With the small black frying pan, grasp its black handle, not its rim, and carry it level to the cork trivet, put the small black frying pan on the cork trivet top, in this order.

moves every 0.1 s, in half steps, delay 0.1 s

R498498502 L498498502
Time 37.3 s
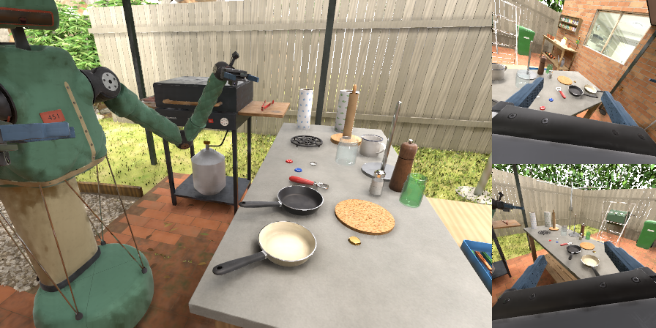C525 R427532354585507551551470419110e294619311 L501532533555507417418486445110e404628614

R509502508500500502500
R524506515499502506500
R546514527498504512500
R568522541497506518496
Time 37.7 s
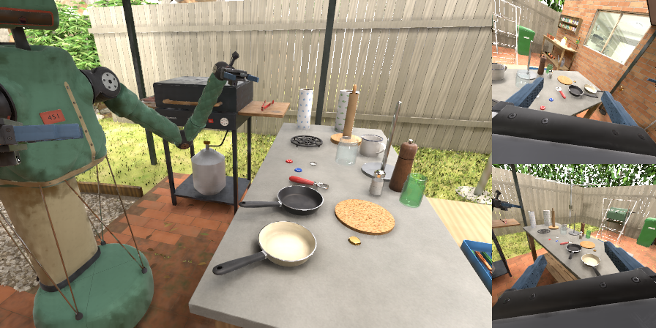C525 R433534357586512550552472419110e298615308 L501532533555507417418486444110e404628614

R580526549498508522500e580458472
R586530553498508522494e602470486
R584532552496508522500e610482498
R584532552496508524494e617486507
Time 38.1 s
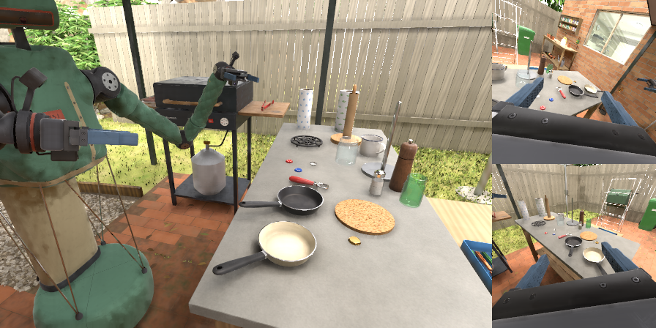C525 R451541368585527545551478417100e317608304 L501532533555507417418486444110e404629614

R584532552496508524500e622492521
R584532552496508522494
R582536552498508522500
R582538552498508524494 L496496499
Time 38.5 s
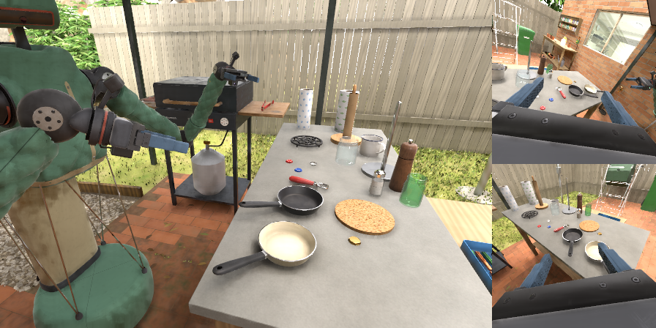C525 R470550379581543539549485414088e342606310 L501532533555507417418486444110e404628614

R580540549496508524500
R582542550496508524494
R580546549496508522500
R579548547498508522494
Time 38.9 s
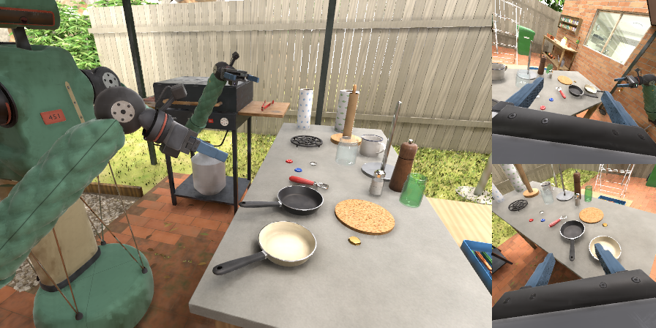C525 R489560391575557534547491412076e363604319 L501532533555507417418486444110e404628614

R575552544498508524500
R573556544496508524496
R571562544496508522500
R566568541496508522500
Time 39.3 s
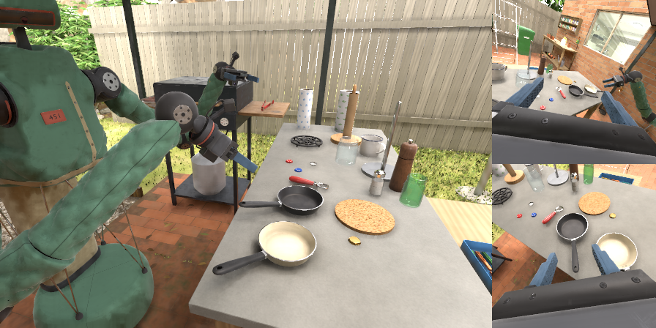C525 R505572400565570528543497410066e380602330 L501532533555507417418486444110e404628614

R555572533496508520500e555508555
R540568524497506516500e538514548
R528558515500504510500
R513540506
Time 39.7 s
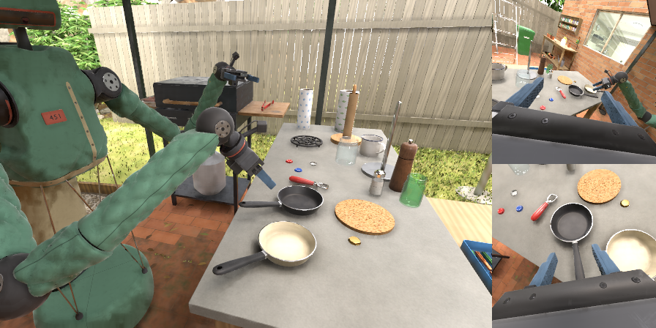C525 R516588407557579524539500408066e388604339 L501532533555507417418486445110e404628614

R504524501
hold
R498498500
hold
hold
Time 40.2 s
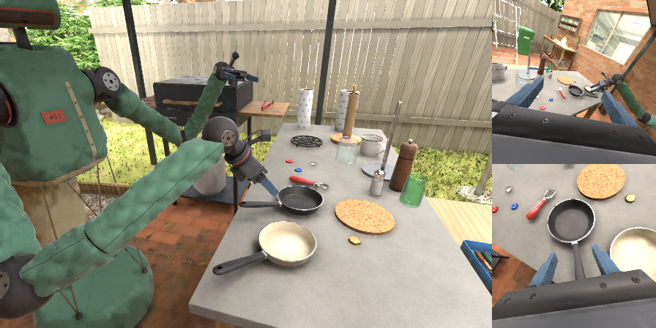C525 R517591407557579524539500408066e387606339 L501532533555507417418486444110e404628614

hold
hold
R494494497
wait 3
R502512500
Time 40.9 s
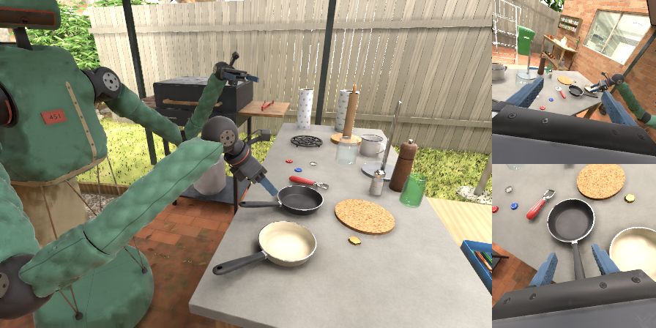C525 R516591407557579524539500408066e387606339 L501532533555507417418486445110e404628614

R506530503500500500494
R509548506
R513558506498502500488
R511554506
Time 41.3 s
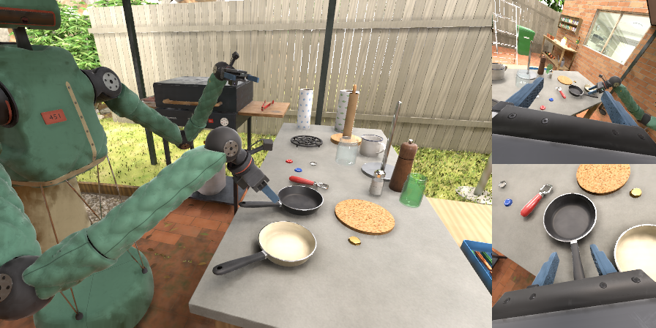C525 R519601408557579523538500408053e386609341 L501532533555507417418486444110e404628614

R507544505500500498493
R504534503
R504522501
R502508500
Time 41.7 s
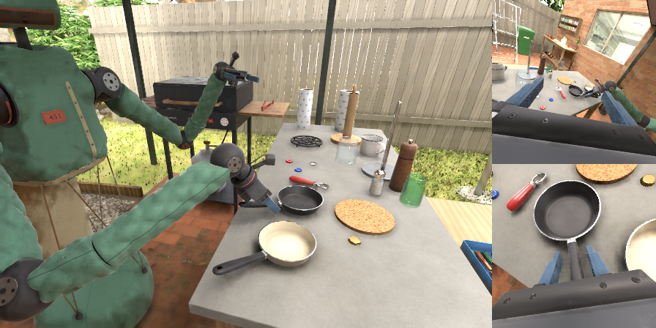C525 R521609409557578523538500408046e385612342 L501532533555507417418486445110e404628614

R498500500
hold
R496496499500500500460
R498496500500500500460
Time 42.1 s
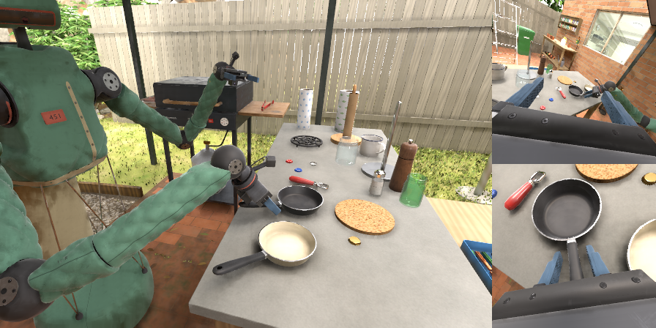C525 R520610409557579523538500408043e384613342 L501532533555507417418486445110e404628614

R498496498500500500460
R498496498500500500479
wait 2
R498492500
R498482500
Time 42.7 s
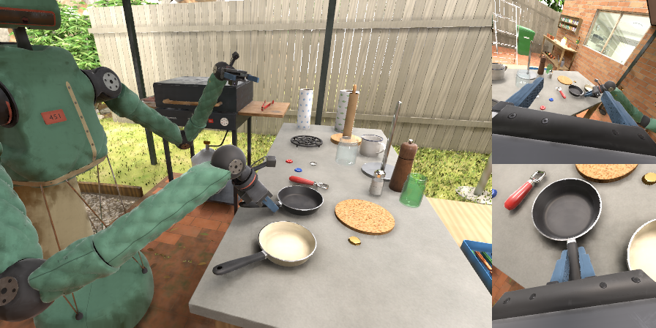C525 R521610409557579523538500408018e385612342 L501532533555507417418486445110e404628614

R498466500
R498454500
R500448498e521486508
R505446497
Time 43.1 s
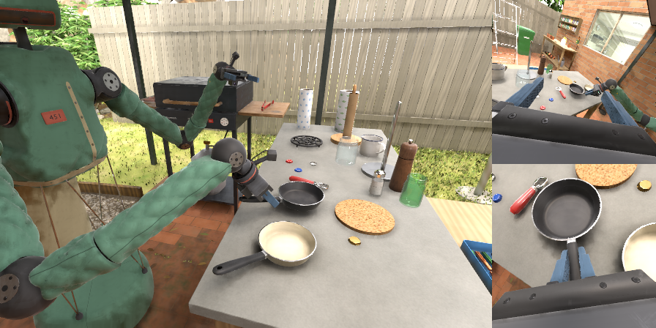C525 R521603409557579523538499407018e388609342 L501532533555507417418486445110e404628614

R509452496
R509462494
R507478495
hold
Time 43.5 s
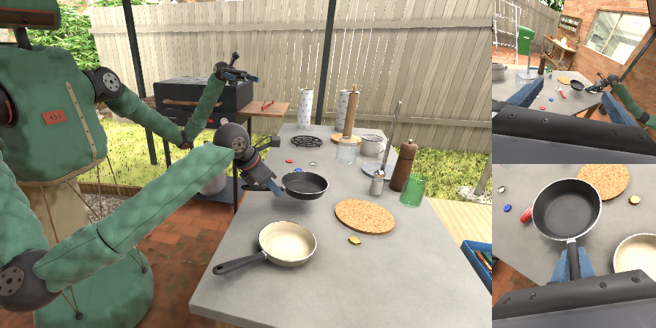C525 R523595408557579523538500408018e391605342 L501532533555507417418486445110e404628614

R498494498
hold
hold
R509496496
R522496490
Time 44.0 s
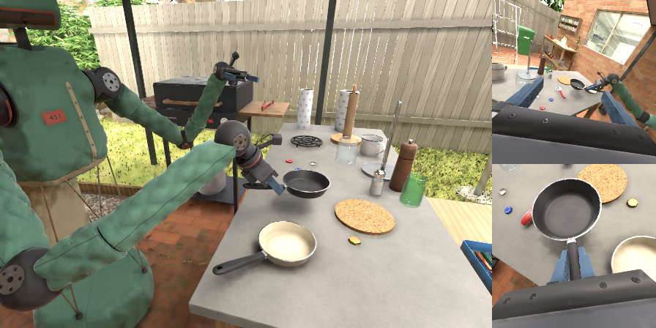C525 R523594408557579523538500408018e391605342 L501532533555507417418486445110e404628614

R539496485
R552496481
R566494476
R575496469501500496500
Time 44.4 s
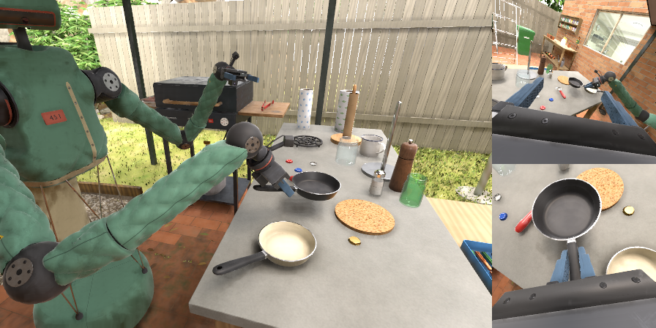C525 R534594404556579523538500408018e398600346 L501532533555507417418486444110e404628614

R582500466e547472541
R581502468e552470548
R572506473
R562512475
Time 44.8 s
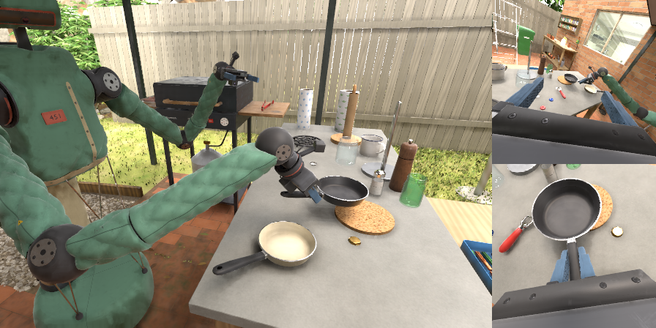C525 R552596398557579524538500408018e406593353 L501532533555507417418486444110e404628614

R549520479
R535526484
R520530490
R509530494
